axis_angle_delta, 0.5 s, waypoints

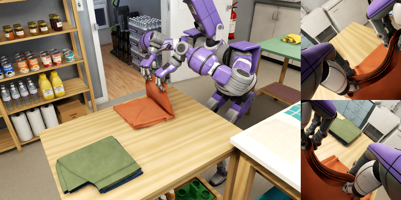R 507 -57 1009, -2 8 -100, 97 26 0, 2, tips 16 33 125, 22 50 126, 4 51 125, -13 48 122. L 509 62 1009, -2 -9 -100, -97 26 0, 1, tips 17 -35 125, 23 -51 126, 4 -52 125, -13 -47 122. Base. Camera 1122 977 1590, -43 -74 -51, -85 53 -5

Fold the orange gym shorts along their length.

right position: 0.0 0.0 0.0; gripper: 0.0; thumb: 0.1 1.4 -0.4; index: -0.2 -1.0 -0.4; middle: 0.0 -0.4 -0.2; ring: 0.0 0.0 0.0
left position: 0.0 0.0 0.0; rotation: -0.67 -0.46 -0.59 0.1; gripper: 0.0; thumb: 0.0 -1.5 -0.5; index: -0.3 1.0 -0.3; middle: 0.0 0.4 -0.2; ring: 0.0 0.0 0.0
